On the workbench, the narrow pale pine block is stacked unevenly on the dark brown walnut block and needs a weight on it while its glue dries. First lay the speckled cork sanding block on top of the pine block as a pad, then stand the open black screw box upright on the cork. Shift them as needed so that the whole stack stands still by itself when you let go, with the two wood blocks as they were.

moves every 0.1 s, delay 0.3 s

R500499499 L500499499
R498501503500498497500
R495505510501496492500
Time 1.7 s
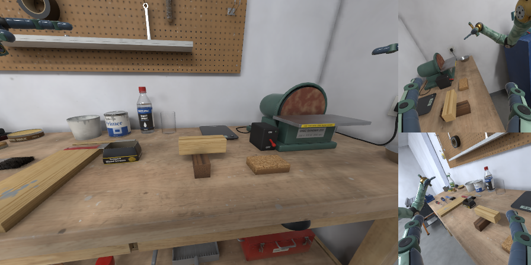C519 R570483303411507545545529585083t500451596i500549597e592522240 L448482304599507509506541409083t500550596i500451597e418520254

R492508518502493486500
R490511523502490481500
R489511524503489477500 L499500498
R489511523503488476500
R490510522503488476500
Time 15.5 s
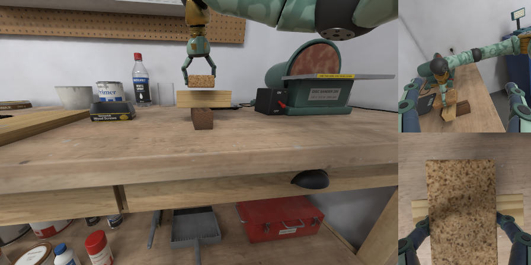C519 R501497349505595532599491512056t500464596i500532597e551474302 L448446302599507509506541409083t500550596i500451597e412498269

hold
hold
Rt500515499i500478496 L500502502497494500500
R501498499t500505500i500492500 L500506505493487501500
R500497499t500499500i500501500 L499509507490481502500
R501495498t500497500i500503500 L498510510488477502500
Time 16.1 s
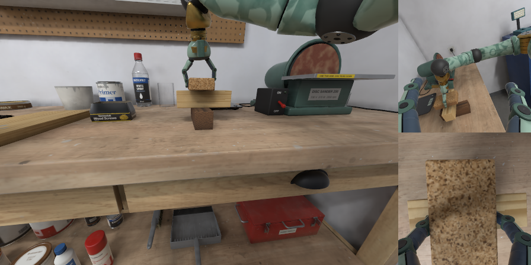C519 R501498348505595532599491511056t500464596i500532597e551475302 L448446302599507509506541409083t500550596i500451597e412498269

R502488498t500495500i500505500 L498511511487475502500
R504479497t500487499i500517499 L498512511487475502500
R512470493502500501500t500488500i500515500 L498512511487475502500
R521465489504500501500t500493500i500510500e520481495 L499512512486474502500
R532468483505500502500i500502500e534481490 L499511512486474502500e494494494
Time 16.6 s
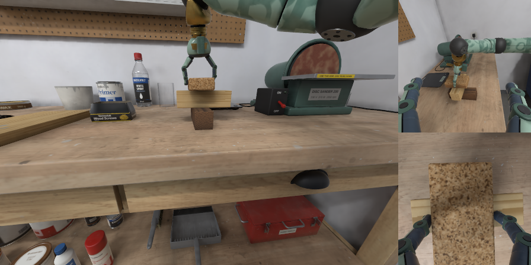C519 R502495348505595532599491511063t500461596i500535597e551473302 L446451308590515542538524411083t500550596i500451597e406500260

R539474479507500503500e544485485 L499511512487474502500e494489497
R544483477508500503500e548490480 L499512513486474502500
R545488475508500503500e549499476 L498511512486474502500
R545493475508500503500e546504473 L499511512486474502500
R542496477507500503500e540506472 L499512513487474502500
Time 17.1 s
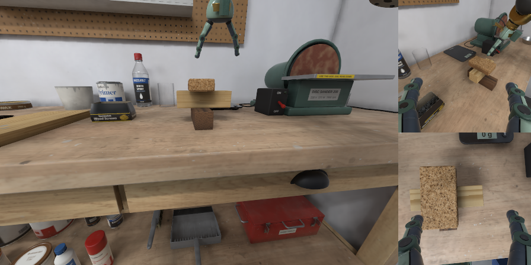C519 R514479342502592540599493511083t500450596i500549597e565465298 L444458316560533573576506435083t500550596i500451597e400496254

R534498481505500502500 L498512513487474502500
R524499486503500501500 L498512513486474502500
R513500493 L498511514486474501500
L498511514487474501500e514484522
R500499499 L497513514490474498500e510481515
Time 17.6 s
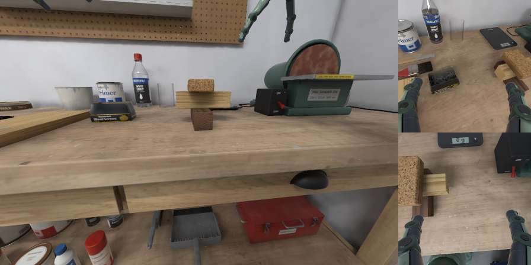C519 R536476330497585552599497510083t500450596i500549597e589466283 L442466324519555581598498479083t500550596i500451597e402488261

L496514515493473495500e508482511
L496515516496473493500e507483509
L497515516498473491500e508485509
L496515517498472491500e512488512
L496516517498472491500e514488513
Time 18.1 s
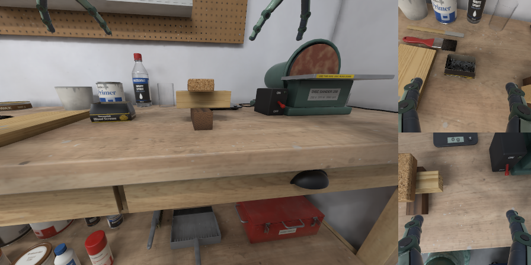C519 R540476329497585552599497510083t500450596i500549597e591467280 L440473331485571569597497524083t500550596i500451597e408479271

L496516517498473491500e516490514
L496515516498473491500e520495517
L496515516498472491500e522495517
L496515517498472491500e523496515
L495515517498472491500
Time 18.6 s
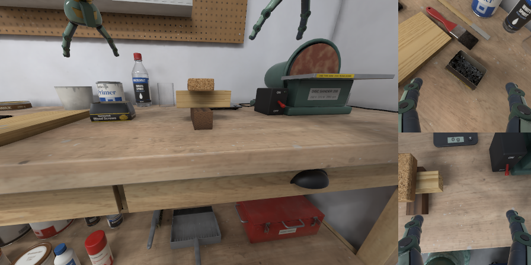C519 R539476329497585552599497510083t500450596i500549597e591467280 L437482342464579549566485573083t500550596i500451597e414472277

L495516517498473491500
L495515516498474491500
L495513515498475492500
L496511511499480494500
L497508507499486496500
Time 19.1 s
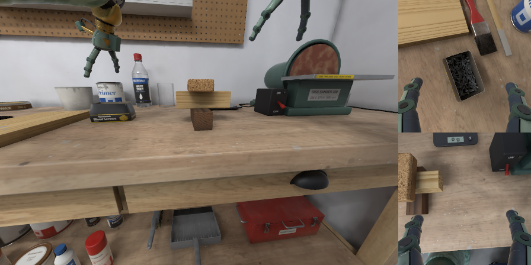C519 R539476328497585552599497510083t500450596i500549597e591467280 L435491351458587524517481597083t500550596i500451597e427471285

L498503502499492497500
L499500498
hold
hold
hold
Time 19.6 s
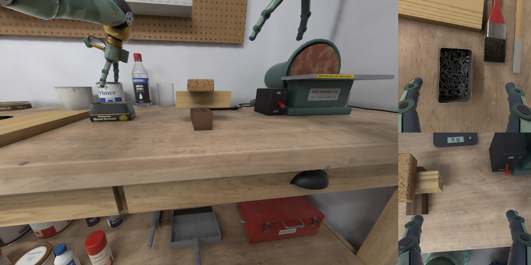C519 R540476328497585552599497510083t500450596i500549597e591467280 L434497357462592508483484597083t500550596i500451597e444469291

hold
hold
R498499499
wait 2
R499499498 L499513495
L498526494501500501500
L497535495
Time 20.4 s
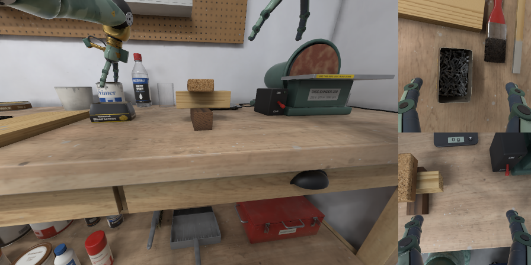C519 R539476329497585552599497510083t500450596i500549597e591467280 L433497357462592508483484597083t500550596i500451597e445469291

L498539496500499500500
L500535497
L500526497
L500513497
hold
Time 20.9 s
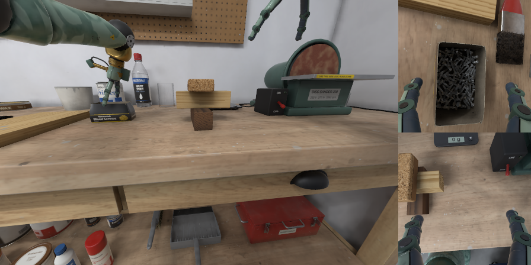C519 R539476328497585552599497510083t500450596i500549597e591467280 L433511356461592508482484597083t500550596i500451597e439478290

hold
hold
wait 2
L499499496
L499498496
hold
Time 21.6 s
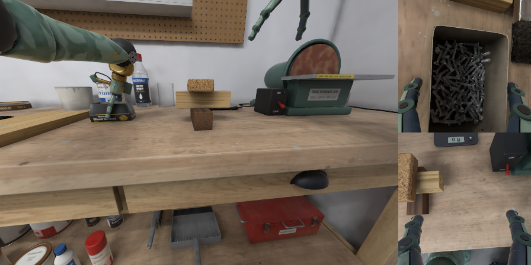C519 R539476328497585552599497510083t500450596i500549597e591467280 L433518356461592508482484597083t500550596i500451597e438481290

L500499497
hold
Li500502500
Li500505500
Li500505500
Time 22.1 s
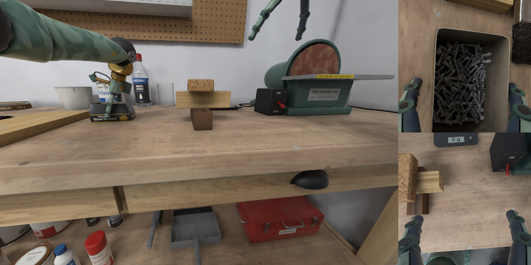C519 R539476328497585552599497510083t500450596i500549597e591467280 L433518355461592508482484597083t500550596i500451597e437481289

Li500504500
Li500504500
Li500504500
Li500504500
Li500504500
Lt500498501i500502501
Lt500488503i500516501
Lt500478504i500529498
Lt500475504i500537495
Li500537494
L501490497501503500500t500481501i500539492
L504478497501506500500
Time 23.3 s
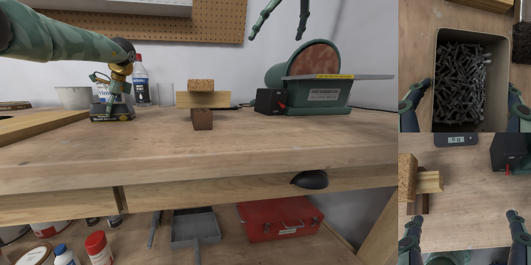C519 R539476328497585552599497510083t500450596i500549597e591467280 L433518355461592508482484597072t500544598i500461597e437481289

L513465496501513500500t500485500
L524457495501522500500
L532455493500527501500t500483500i500533492
L535461493500529501500
L537469494500530500500
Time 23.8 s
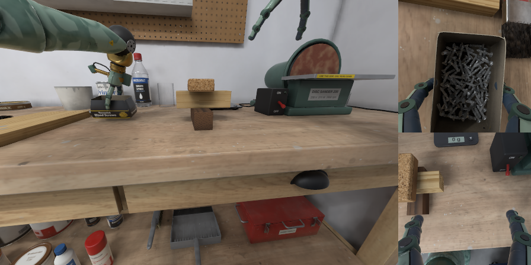C520 R539476328497585552599497510083t500450596i500549597e591467280 L436510355463592512492484598061t500539598i500466598e435478288

L537475494500530500500
L537478493500529500500
L537480493500529500500
L538482494500529500500
L539483494500529500500
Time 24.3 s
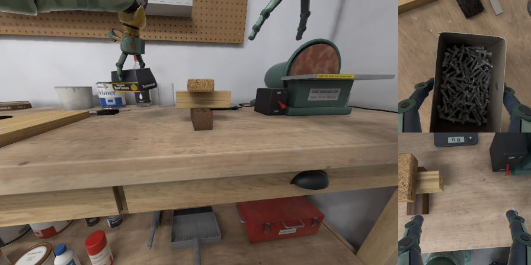C519 R539476328497585552599497510083t500450596i500549597e591467280 L455492353474592530545484588061t500539598i500466598e434471288

L541484494500529501500
L543486494500529501500
L546489493500528500500e526499506
L547493493499527500500e530501505
L539499494499520500500e525502503
